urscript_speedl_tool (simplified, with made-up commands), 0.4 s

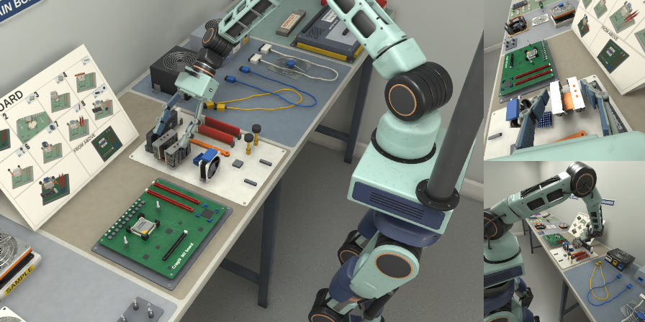R -175 922 1094, -44 67 -60, -81 0 58, 78. Base. Camera 1008, 1 68 73, 100 -2 0

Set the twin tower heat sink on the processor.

speedl(in_tool([-0.035, 0.001, 0.030, 0.00, 0.00, 0.00]), a=5)
rq_move(111)
set_base([0.000, 0.000, 0.000])
